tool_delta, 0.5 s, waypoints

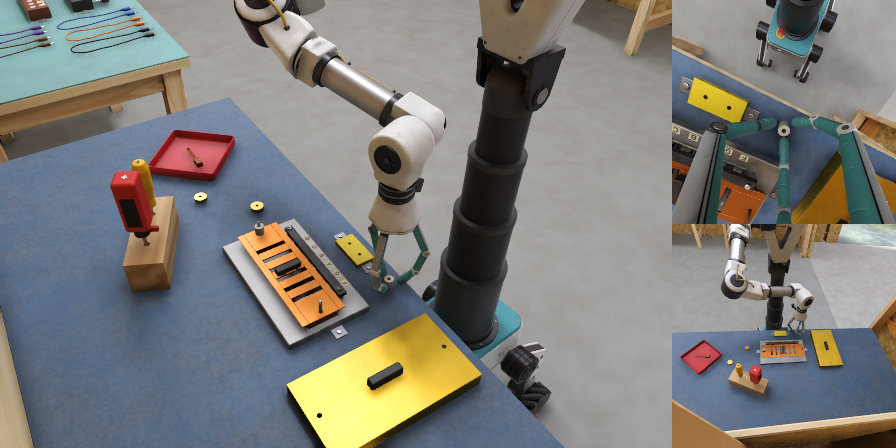R 96 791 732, 0 100 1, 47 0 -88, 28, tips 0 -20 199, 18 10 199, -17 10 199. Base. Camera 808, 0 67 75, 100 0 0

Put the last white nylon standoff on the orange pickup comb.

R500500501500500500491t500505500i497498500m505497500 B500500500
